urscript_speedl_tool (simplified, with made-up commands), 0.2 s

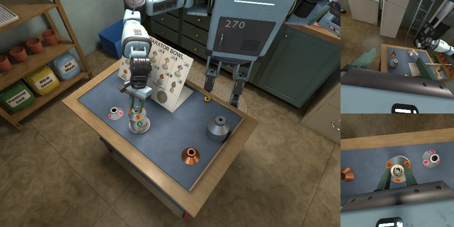R -156 743 528, -19 93 -31, -86 0 51, 35. L 487 382 558, -77 39 -50, -59 -13 80, 110. Base. Camera 903, 0 83 56, 100 0 0

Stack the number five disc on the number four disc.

right: speedl(in_tool([-0.027, 0.001, 0.071, 0.00, 0.00, 0.00]), a=5)
right: rq_move(255)
left: speedl(in_tool([0.000, 0.000, 0.000, 0.00, 0.00, 0.00]), a=5)
left: rq_move(0)
set_base([0.000, 0.000, 0.00])
